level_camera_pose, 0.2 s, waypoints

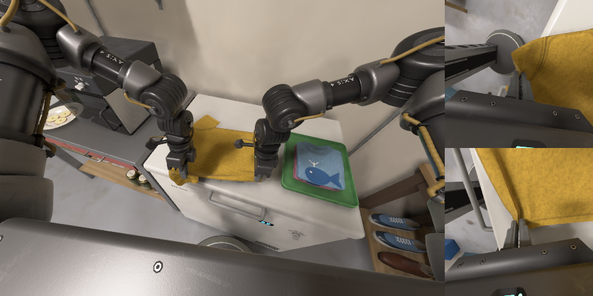R 127 492 251, -2 99 -15, 16 15 98, 5. L -134 473 251, -4 97 -25, 15 26 95, 4. Base. Camera 524, 0 79 62, 100 0 0
R532623313498599485516515598005 L466618313496597475515526595004 B500500500

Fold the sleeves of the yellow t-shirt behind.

R532622314497598479515521597006 L467614317496595470515530594005
